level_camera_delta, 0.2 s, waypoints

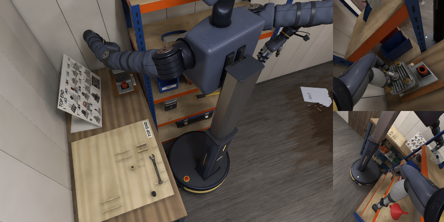R 580 893 950, 0 100 0, -88 0 -47, 96, tips 15 -12 123, 21 106 124, 4 106 125, -13 107 122, -28 104 102. L -351 930 1019, 1 100 1, -94 1 -33, 2, tips 15 -34 124, 16 -56 126, 7 -45 63, -10 -43 56, -22 -42 51. Base. Camera 1135, -3 83 55, 100 4 0

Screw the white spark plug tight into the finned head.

R500500499t500500500i500500500m500500500r500500500 L500499499500500500501t500502500i500498500m500501500r500500500l500500500 B500500500
